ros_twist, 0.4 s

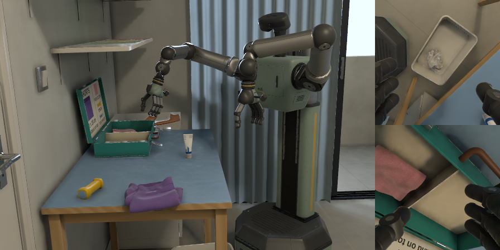R 645 -367 937, 38 -9 -92, -17 97 -16, 61, tips 0 -40 145, 23 39 147, 0 39 146, -23 39 146. L 498 213 951, 1 0 -100, 100 0 1, 89, tips 0 54 145, 23 -53 147, 0 -52 147, -23 -53 147. Base. Camera 1671 1380 1352, -57 -78 -24, -80 60 -3

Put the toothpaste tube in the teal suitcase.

right_twist: {linear: {x: -0.011, y: 0.069, z: 0.005}, angular: {x: 0.40, y: -0.08, z: -0.48}}
right_gripper: {position: 0.063}
right_thumb: {thumb_x: 0.000, thumb_y: -0.002, thumb_z: 0.000}
right_index: {index_x: 0.000, index_y: 0.003, index_z: 0.000}
right_middle: {middle_x: 0.000, middle_y: 0.000, middle_z: 0.000}
right_ring: {ring_x: 0.000, ring_y: 0.002, ring_z: 0.000}
left_twist: {linear: {x: 0.000, y: 0.000, z: 0.000}, angular: {x: 0.00, y: 0.00, z: 0.00}}
left_gripper: {position: 0.089}
left_thumb: {thumb_x: 0.000, thumb_y: 0.000, thumb_z: 0.000}
left_index: {index_x: 0.000, index_y: 0.000, index_z: 0.000}
left_middle: {middle_x: 0.000, middle_y: 0.000, middle_z: 0.000}
left_ring: {ring_x: 0.000, ring_y: 0.000, ring_z: 0.000}
cmd_vel: {linear: {x: 0.000, y: 0.000}, angular: {z: 0.000}}
